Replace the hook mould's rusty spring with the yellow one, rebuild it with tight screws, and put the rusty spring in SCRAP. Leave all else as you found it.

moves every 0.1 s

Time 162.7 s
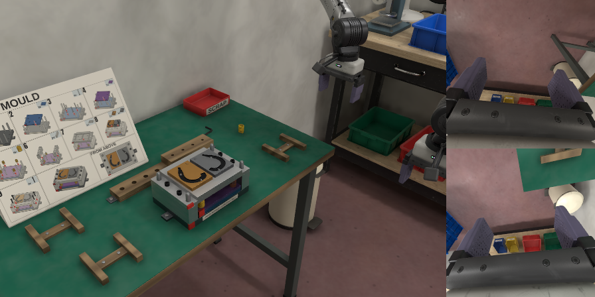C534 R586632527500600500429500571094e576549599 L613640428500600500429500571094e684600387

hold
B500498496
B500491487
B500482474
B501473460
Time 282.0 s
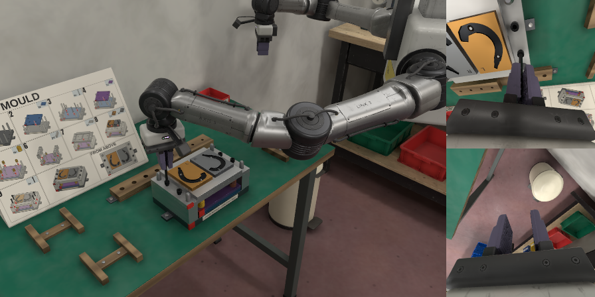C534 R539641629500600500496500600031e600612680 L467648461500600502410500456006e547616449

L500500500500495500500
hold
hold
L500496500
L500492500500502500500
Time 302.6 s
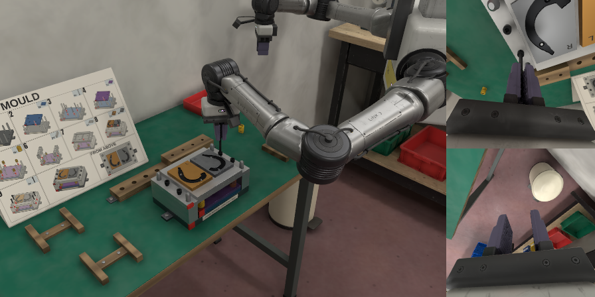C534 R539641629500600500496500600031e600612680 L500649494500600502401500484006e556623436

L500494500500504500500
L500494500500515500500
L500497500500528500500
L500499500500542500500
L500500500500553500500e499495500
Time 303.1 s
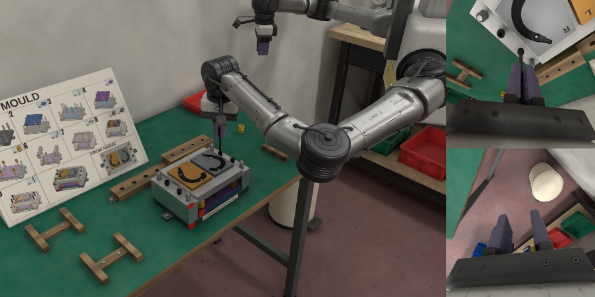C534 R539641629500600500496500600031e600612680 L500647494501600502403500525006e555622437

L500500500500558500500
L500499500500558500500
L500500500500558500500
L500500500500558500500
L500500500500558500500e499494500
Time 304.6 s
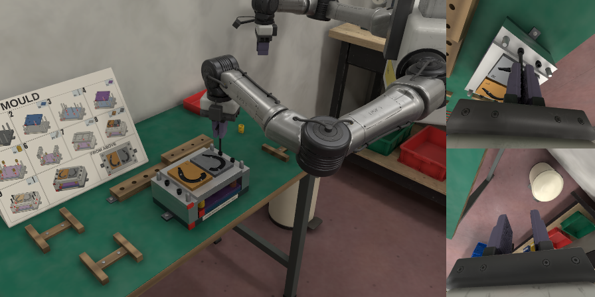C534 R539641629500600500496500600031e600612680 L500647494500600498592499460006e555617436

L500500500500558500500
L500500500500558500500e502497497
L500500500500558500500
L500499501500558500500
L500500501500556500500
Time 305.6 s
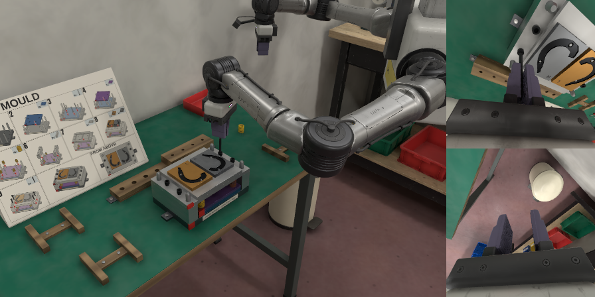C534 R539641629500600500496500600031e600612680 L500648494498600501458500409006e556617435

L500503500
L500503500
L500504500e501497498
Le501496498
hold
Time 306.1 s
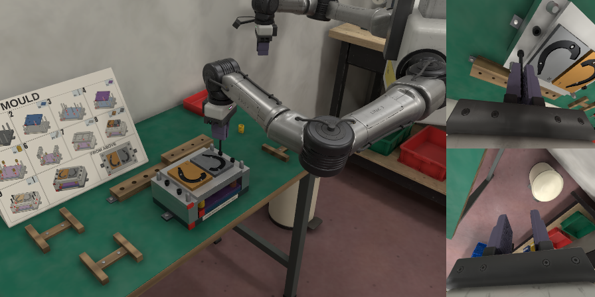C534 R539641629500600500496500600031e600612680 L500649494498600501458500409006e556616435

hold
hold
L500500500500486500500
L499500500500471500500
L499501500500457500500
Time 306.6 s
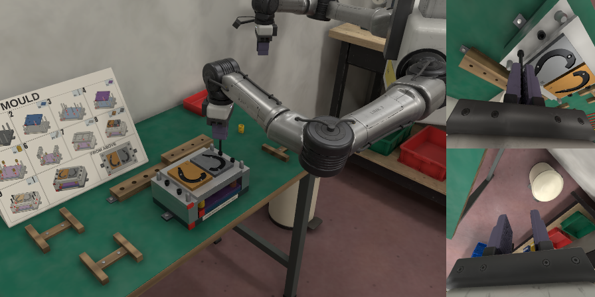C534 R539641629500600500496500600031e600612680 L500649494498600500487500401006e556617435

L500500500500447501500
L500500500500443501500
L500500500500442500500
L499500500500442500500e498501503
L499500500500442500500
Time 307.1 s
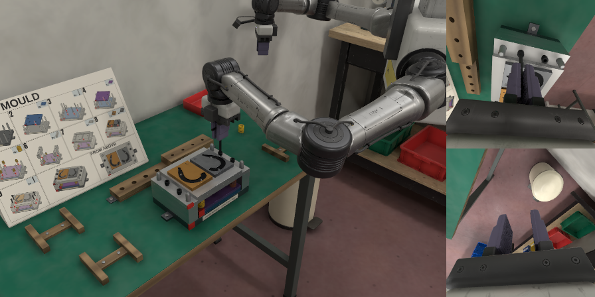C534 R539641629500600500496500600031e600612680 L500649494499600498581500442006e555618436

L500500499500442500500
L500500500500442500500e499500501
L500500500500442500500
L500500500500442500500
L500500500500442500500
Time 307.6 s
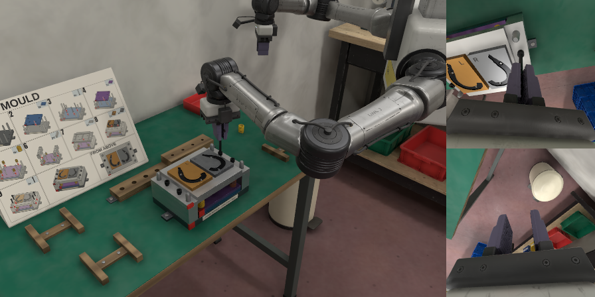C534 R539641629500600500496500600031e600612680 L500649494501600498589500546006e555619437

L500500500500442500500
L500500500500441500500
L500500500500441500500e500500500
L500500500500442500500
L500501500500442500500
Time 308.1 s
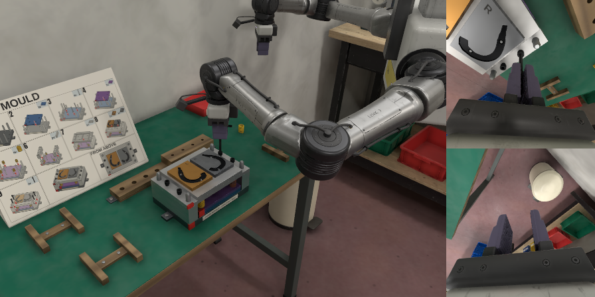C534 R539641629500600500496500600031e600612680 L500649494502600500498500600006e555620437

L500501500500442500500
L500500500500442500500
L500500500500442500500e501502499
L500500500500442500500
L500500500500441500500
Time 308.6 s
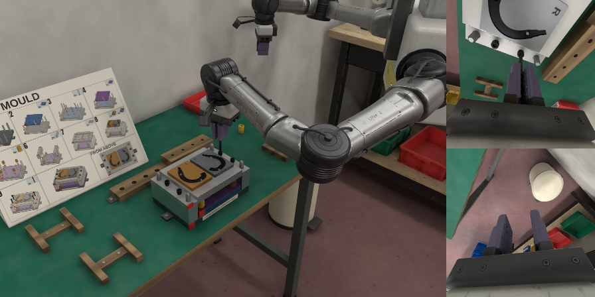C534 R539641629500600500496500600031e600612680 L500649494501600502410500543006e555622437

L499500500500444500500e501501499
L499501500500456500500
L500501500500469500500
L500501500500484501500
hold
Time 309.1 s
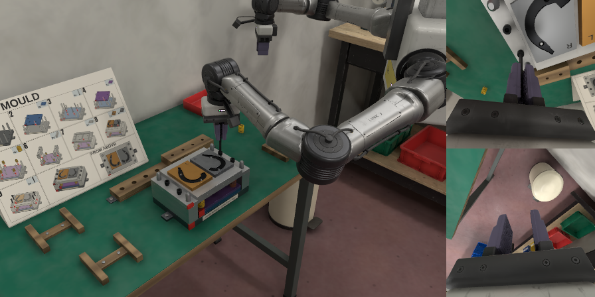C534 R539641629500600500496500600031e600612680 L500649494499600502401500484006e556623436

L500501500500499500500
hold
hold
L500497500500502500500
L500494500500505500500
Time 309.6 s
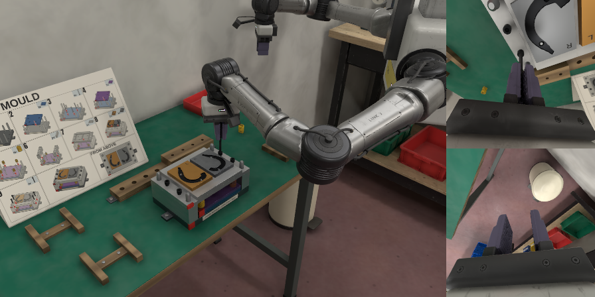C534 R539641629500600500496500600031e600612680 L500648494500600502401500486006e556623437

L499493500500515500500
L499496500500528500500
L500499500500543500500
L501500500500553500500e499495500
L501500500500557500500
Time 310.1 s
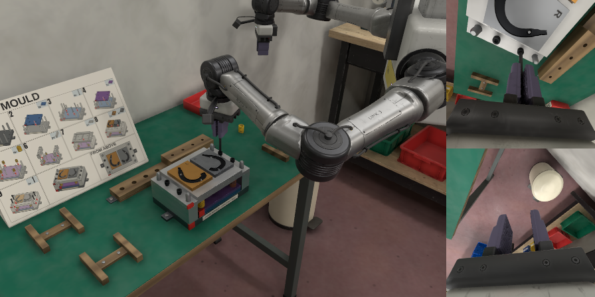C534 R539641629500600500496500600031e600612680 L500647495501600502417500555006e555621437

L500500500500558500500
L500500500500558500500
L500500500500558500500
L500500500500557500500e499494500
L500500500500558500500
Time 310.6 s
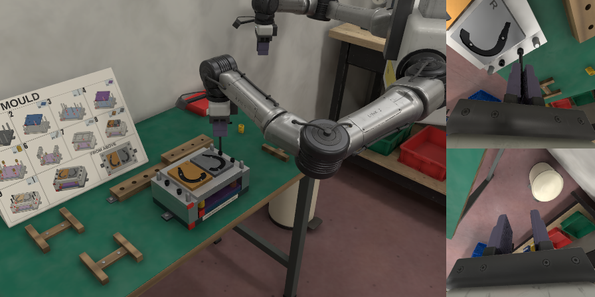C534 R539641629500600500496500600031e600612680 L500647494503600500511500599006e554620437

L500500499500558500500
L500500500500558500500
L500499500500558501500
L500500500500558500500
L499500499500558500500e500495499
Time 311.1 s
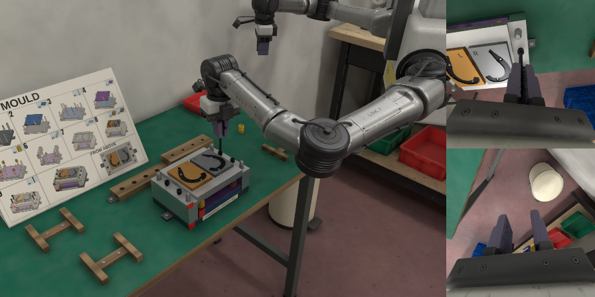C534 R539641629500600500496500600031e600612680 L500647494501600498594500535006e554619437

L499500500500558500500
L500500500500558500500
L500500500500558500500
L500500500500558500500
L500500500500558500500
